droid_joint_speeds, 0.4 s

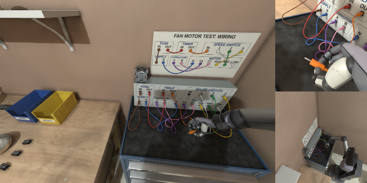R joints 152 26 -18 105 37 -50 -67, 434 -224 1063, -36 43 -83, 89 42 -17, 2, tips 14 28 90, 16 48 92, 5 37 53, -9 36 47. Torso joints 844. Base. Head 6 38. Camera 137 6 1529, 79 8 -61, 10 -100 0

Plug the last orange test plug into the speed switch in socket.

[0.03, -0.13, -0.17, -0.01, 0.18, -0.03, 0.57, 1.00, 0.000, 0.000, 0.000, 0.000, 0.000, 0.000, 0.000, 0.000, 0.000, 0.000, 0.000, 0.000, 0.000, 0.000, 0.000, 0.000, 0.00, 0.00]
